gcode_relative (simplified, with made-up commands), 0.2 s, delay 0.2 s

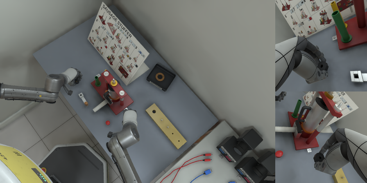R 512 -87 141, 1 -1 -100, 81 58 0, 12, tips 15 31 134, 16 70 135, 7 48 68, -11 46 60. L 503 305 47, 0 0 -100, -98 -20 0, 22, tips 15 -31 134, 26 -69 135, 7 -69 135, -12 -47 60. Base. Camera 324 -217 1340, 27 15 -95, 65 -76 7

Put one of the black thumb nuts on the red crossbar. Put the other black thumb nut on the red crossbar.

T1 G91 G1 X1.0 Y0.3 Z26.3 A0.0 B0.1 C8.0 S0.0
T2 G91 G1 X0.0 Y0.0 Z0.0 A0.0 B0.0 C0.0 S7.2
